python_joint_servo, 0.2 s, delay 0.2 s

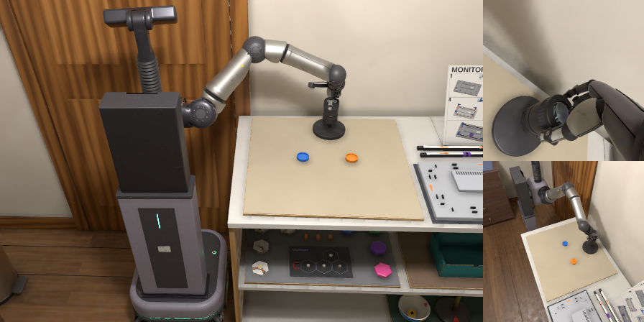R joints 151 35 -84 78 68 -68 -99, 254 -634 146, 0 0 -100, 98 -22 0, 45, tips 13 -1 105, 13 79 106, 6 36 60, -8 33 54. Torso joints 636. Base. Camera -1313 -383 1174, 76 5 -64, 4 -100 -3
arm.servo_j([2.638, 0.615, -1.471, 1.356, 1.184, -1.188, -1.735])
arm.gripper.move(0.045)
arm.move_thumb(0.013, -0.001, 0.105)
arm.move_index(0.013, 0.079, 0.106)
arm.move_middle(0.006, 0.036, 0.060)
arm.move_ring(-0.008, 0.033, 0.054)
torso.move(0.636)
base.move(0.000, 0.000, 0.000)

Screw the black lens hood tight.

arm.servo_j([2.607, 0.971, -1.323, 0.697, 0.890, -1.744, -2.087])
arm.gripper.move(0.046)
arm.move_thumb(0.012, 0.000, 0.105)
arm.move_middle(0.006, 0.036, 0.062)
arm.move_ring(-0.008, 0.034, 0.055)
